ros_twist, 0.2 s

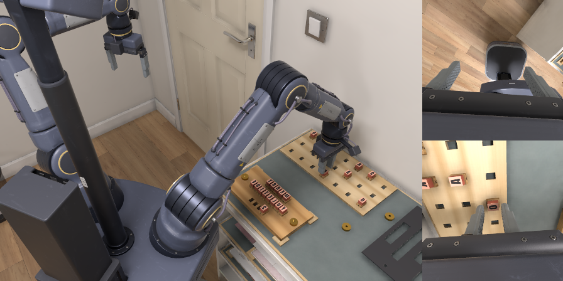R 474 -457 58, 0 0 -100, -87 50 0, 29. L 405 186 332, 0 0 -100, 0 -100 0, 110. Base. Camera -423 -508 984, 65 33 -68, 41 -91 -5

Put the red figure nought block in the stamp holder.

right_twist: {linear: {x: -0.002, y: -0.002, z: -0.054}, angular: {x: 0.00, y: 0.00, z: 0.00}}
right_gripper: {position: 0.029}
left_twist: {linear: {x: 0.000, y: 0.000, z: 0.000}, angular: {x: 0.00, y: 0.00, z: 0.00}}
left_gripper: {position: 0.110}
cmd_vel: {linear: {x: 0.000, y: 0.000}, angular: {z: 0.00}}
